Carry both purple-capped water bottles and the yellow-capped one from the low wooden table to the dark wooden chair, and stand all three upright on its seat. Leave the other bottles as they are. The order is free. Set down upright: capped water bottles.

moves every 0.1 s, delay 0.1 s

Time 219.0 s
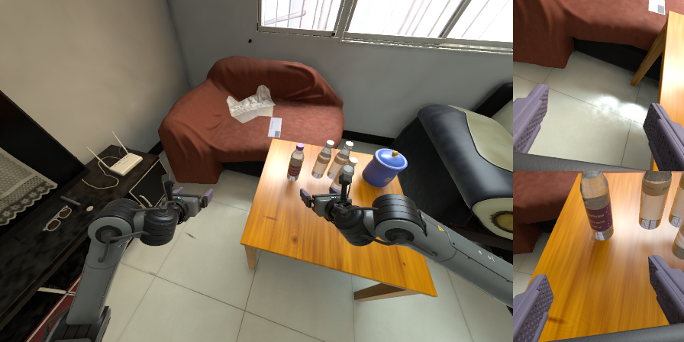C550 R551623335493559581600500508094e626590250 L447624334506559581600500493094e398630243 E500550

B510488483
B505494492
hold
hold
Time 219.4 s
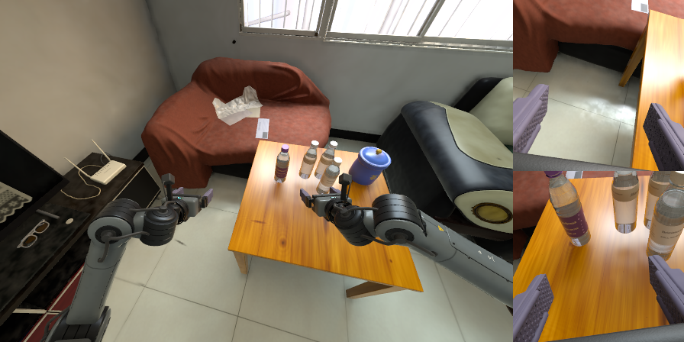C550 R551623335493559581600500508094e626590250 L447624334506559581600499493094e398630243 E500550

hold
hold
hold
hold
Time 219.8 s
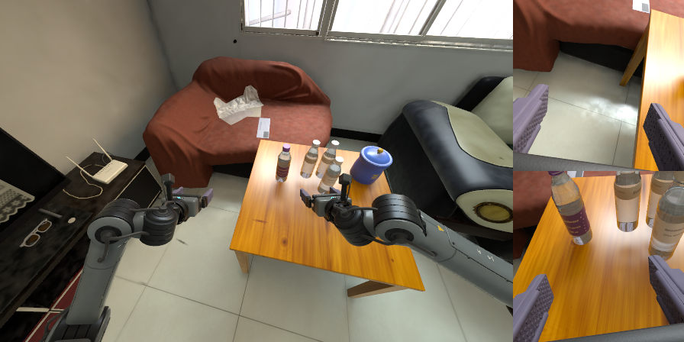C550 R551624335494559581600500508094e626590250 L447623334506559581600500493094e399630243 E500550

hold
hold
hold
R496498514
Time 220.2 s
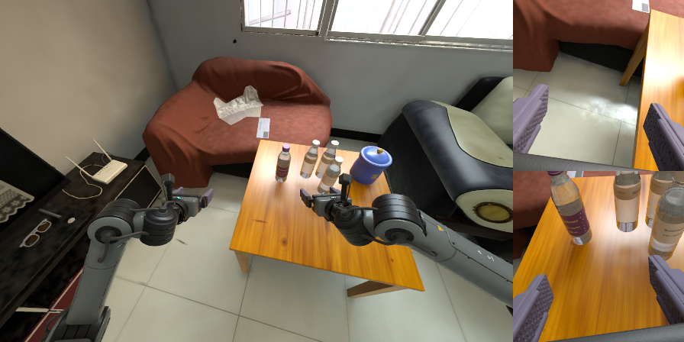C550 R551624335493559581600500508094e627590250 L447624334506559581600500493094e399630243 E500550

R491496528501499500500
R486494538502498500500
R484493542502498500500
R484493543502498500500
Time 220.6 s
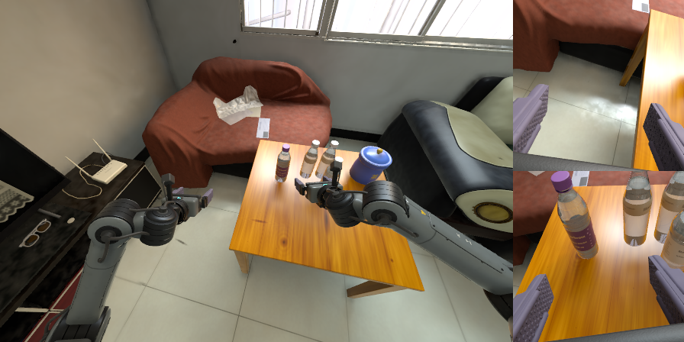C550 R546621350492557581600500510094e620591257 L447624334506559581600500493094e399630243 E500550

R485493544503498500500
R485494544503498500500
R485493544502498500500
R484493543502498501500
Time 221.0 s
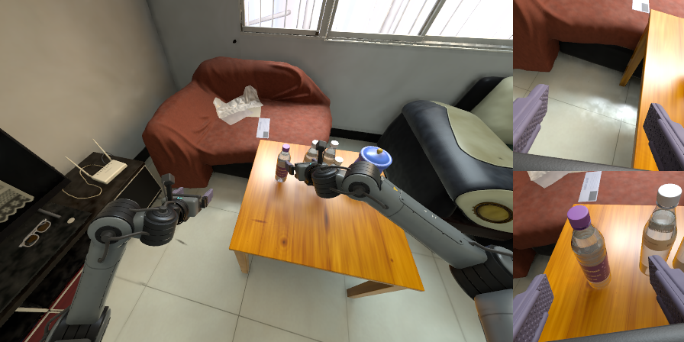C550 R539619369490555583599500513094e609591267 L447624334506559581600500493094e399630243 E500550

R485493541502498501500
R488495535502499500500
R490495528502499500500
R494498515
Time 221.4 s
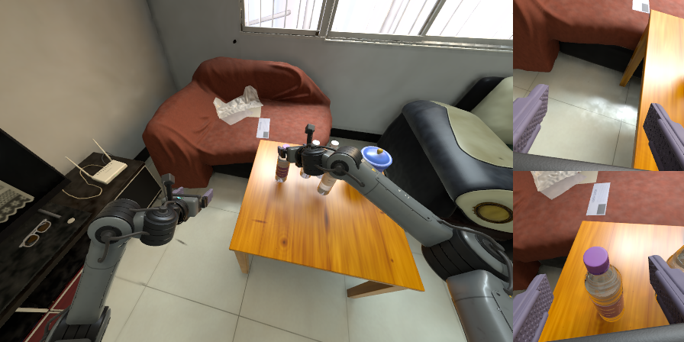C550 R533616385487553584599500515094e599588274 L447623334506559581600500493094e399630243 E500550

hold
R501500500
hold
R500502500
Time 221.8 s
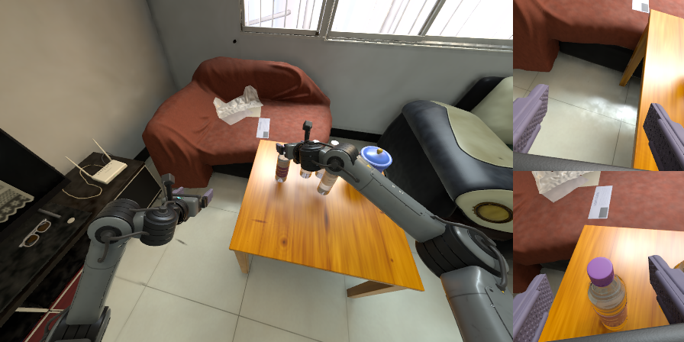C550 R533616386487553584599500515094e598588274 L447624334506559581600500493094e399630243 E500550

R499515500
R499530500
R500540501
R500544502501500500500
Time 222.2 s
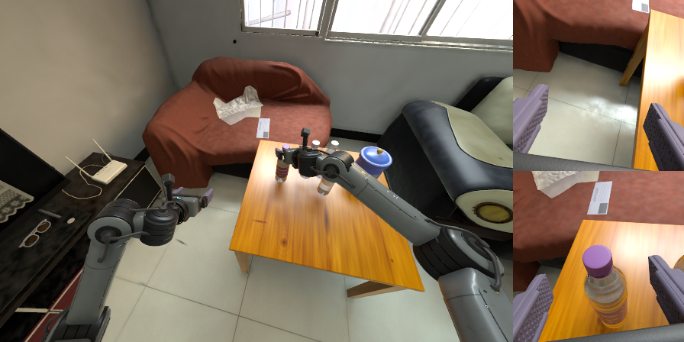C550 R533627387487553584599500515094e598592273 L447624334506559581600500493094e399630243 E500550

R499544505
R498542508
R498535510
R498529511
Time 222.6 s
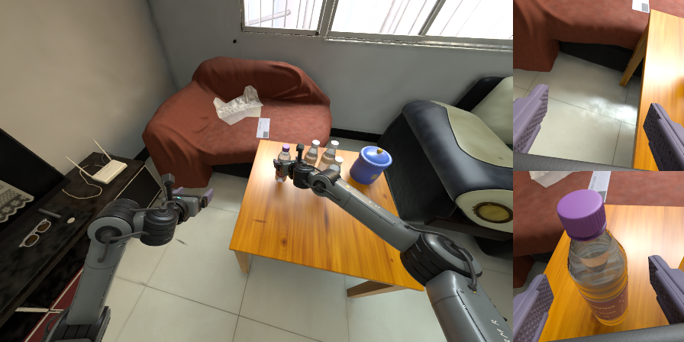C550 R532645390487552584599500515094e593598273 L447624334506559581600500493094e399630243 E500550

R499523513
R498519514500500500460
R498516514500500500460
R498512513500500500460
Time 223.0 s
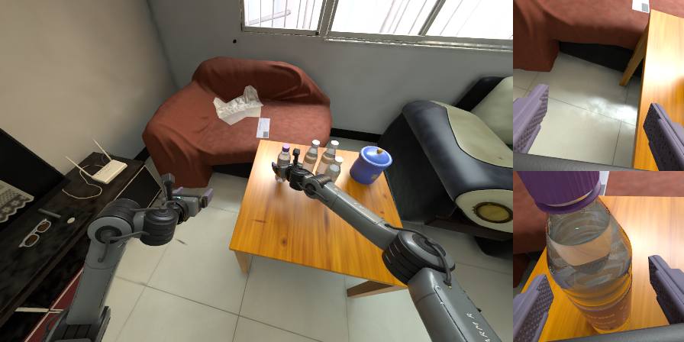C550 R531654396487552585599500515094e584601276 L447624334506559581600500493094e399630243 E500550

R499507507
R500502502500500500460
R501500499500500500460
R501500499500500500490
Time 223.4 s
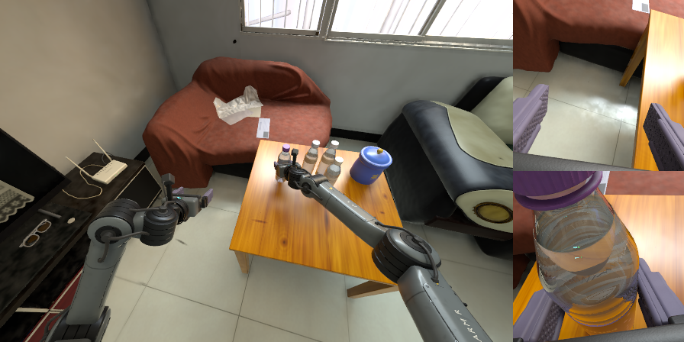C550 R531656398487552584599500515064e581601276 L447624334506559581600500493094e399630243 E500550

R501500500500500500490
R501500500500500500490
R500500500500500499490
hold
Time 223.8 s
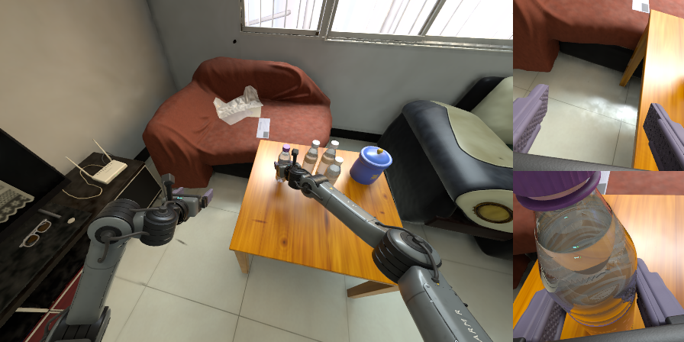C550 R531656398487552584599500515062e581601276 L447624334506559581600500493094e399630243 E500550

hold
hold
hold
R501500500
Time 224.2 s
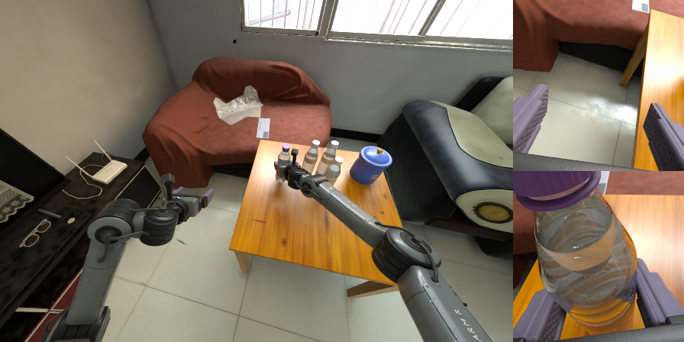C550 R531656398487552584599500515062e581601276 L447624334506559581600500493094e399630243 E500550

R502501500
hold
hold
R502487500
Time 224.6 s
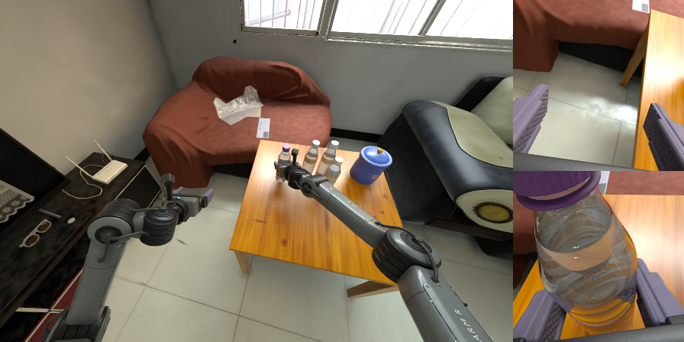C550 R531656398487552584599500515062e581601276 L447623334506559581600500493094e399630243 E500550

R502471500
R499456502
R499451502
R499449502
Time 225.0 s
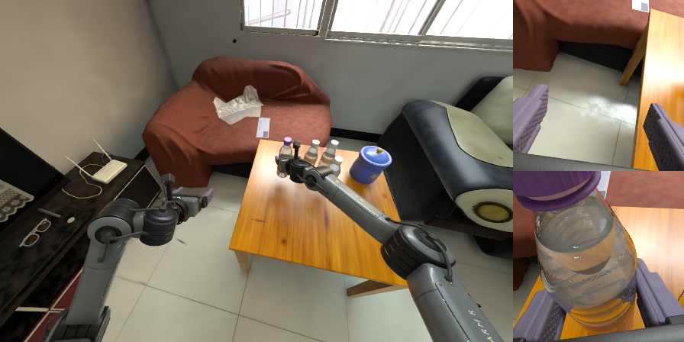C550 R532641397488552584599499515062e586595277 L447624334506559581600499493094e399630243 E500550

R500450499
R503456488
R508464475500501501500
R513479463500502501500
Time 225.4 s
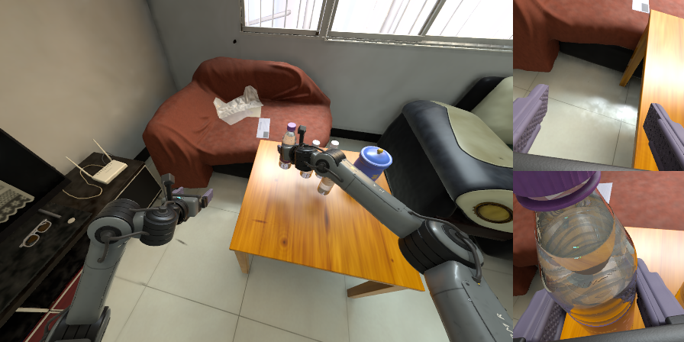C550 R533623392488552584599500515062e595589276 L447623334506559581600500493094e399630243 E500550

R515491456
R516498453500501500500
R515498453500502500500
R515498454501502500500
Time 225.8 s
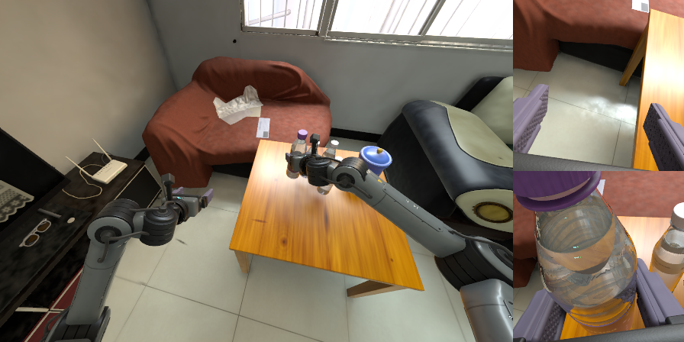C550 R540621371490553584599500512062e610591266 L447624334506559581600499493094e399630243 E500550

R515498454501502500500
R516499453500502500500
R516499453500502500500
R515499457
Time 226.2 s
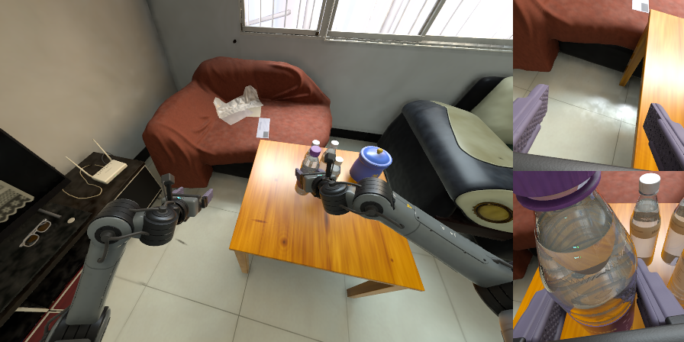C550 R547621350493552585600499509062e622591255 L447624334506559581600499493094e399630243 E500550

R513499462500502500500
R510499471
R506498481
R503498491
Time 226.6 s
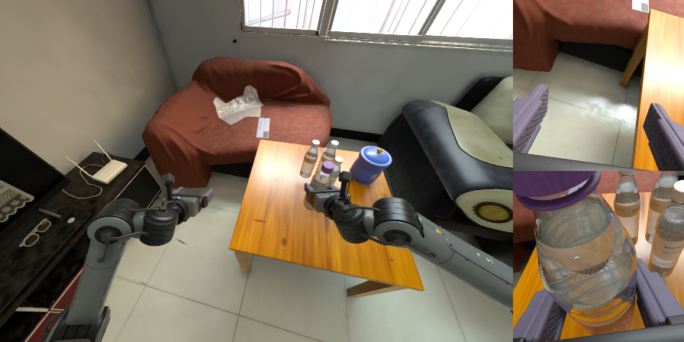C550 R552621337494552585600499507062e628590247 L447624334506559581600499493094e399630243 E500550

hold
hold
hold
hold
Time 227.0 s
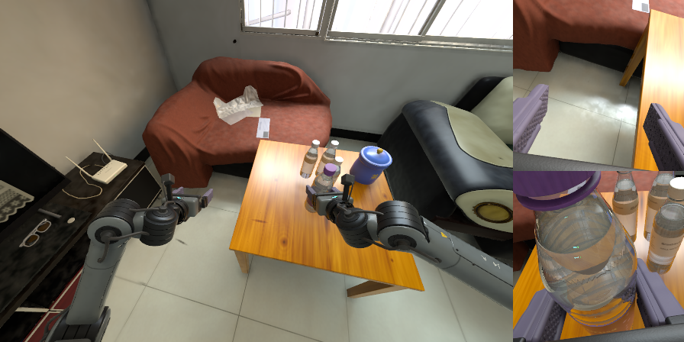C550 R552621336494552585600499507062e629590247 L447624334506559581600500493094e399630243 E500550

hold
B499501502
B494506509
B488512519
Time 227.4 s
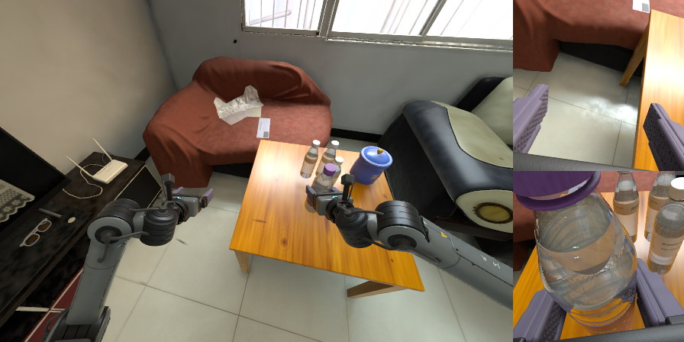C550 R552621337494552585600499507062e628590246 L447624334506559581600499493094e398630243 E500550

B482518530
B475524539
B470529548
B465533556
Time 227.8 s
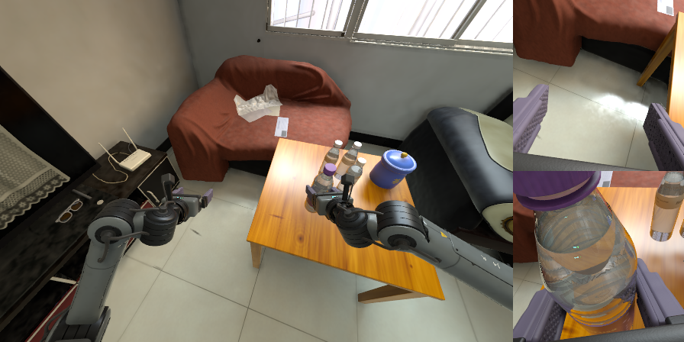C550 R552621337494552585600499507062e629590247 L447623334506559581600500493094e399630243 E500550

B460537562
B456540568
B453542573
B451544576
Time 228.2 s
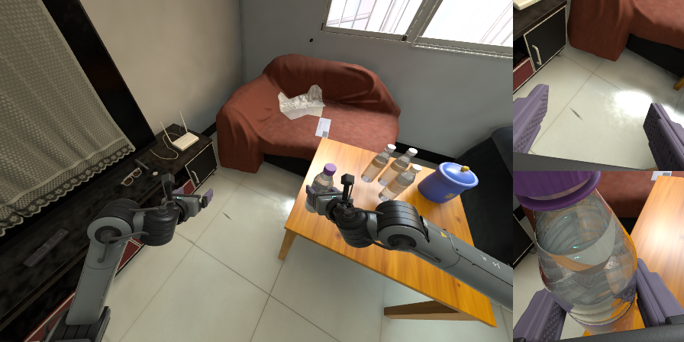C550 R552621337494552585600499507062e633590245 L447623334506559581600499493094e403630248 E500550

B449546578
R501499498 B449546579
B450545578
B451544576
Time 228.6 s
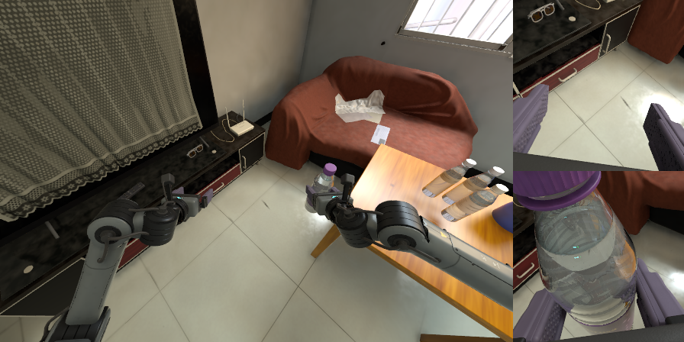C550 R552621336494552585600500507062e629590247 L447623334506559581600500493094e399630243 E500550

B453542573
B456540568
B460537563
B464533556
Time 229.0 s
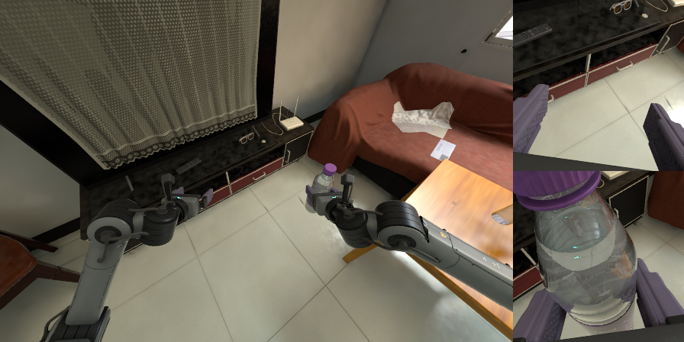C550 R552621336494552585600500507062e629590247 L447623334506559581600500493094e399630243 E500550

B470528548
B476523539
B482518530
B488513520
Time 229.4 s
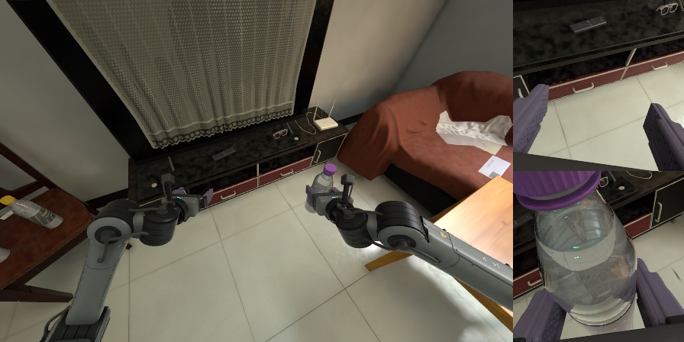C550 R552621336494552585600500507062e629590247 L447624334506559581600500493094e399630243 E500550

B494507510
B499504505
B504507510
B507515520
